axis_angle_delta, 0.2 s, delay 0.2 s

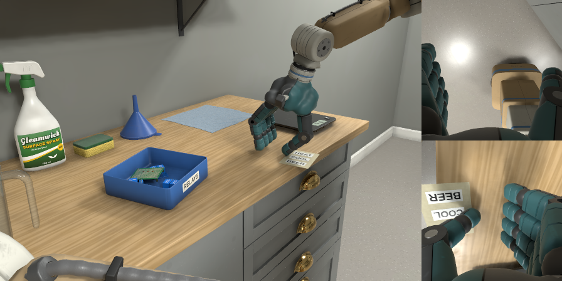R 344 -521 36, 24 -15 -96, 81 -52 28, 34, tips 0 -32 180, 43 28 183, 14 28 183, -14 28 183, -43 28 183. L 653 241 -12, 0 0 -100, 0 -100 0, 156, tips 0 97 180, 43 -93 183, 14 -93 183, -14 -93 183, -43 -93 183. Camera 533 357 382, -2 -93 -36, -100 3 -3

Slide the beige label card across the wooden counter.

right position: -0.3 0.3 -0.2; rotation: 0.82 -0.42 -0.40 0.1; gripper: 3.9; thumb: 0.0 -0.4 0.1; index: 0.0 0.0 0.0; middle: 0.0 0.0 0.0; ring: 0.0 0.0 0.0; little: 0.0 0.0 0.0
left position: 0.0 0.0 0.0
